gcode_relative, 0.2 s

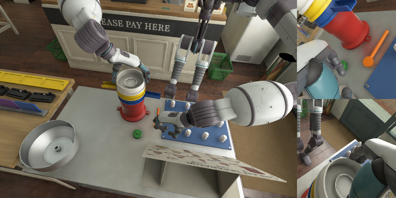R 573 -231 248, 0 -1 -100, -53 85 -1, 119, tips 21 -17 150, 30 133 151, 6 134 154. L 684 -5 80, 20 -4 -98, 18 98 0, 16, tips 24 -33 133, 26 -83 135, 8 -54 93. Camera 1017 26 712, -60 -22 -77, -37 93 3

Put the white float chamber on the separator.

T1 G91 G1 X-0.1 Y0.4 Z22.9
T1 M100 (index) 0.1 1.4 -0.7
T1 M100 (middle) 0.0 1.0 -1.2
T2 G91 G1 X10.1 Y-45.5 Z-2.5 A0.3 B3.6 C7.4 S16.1
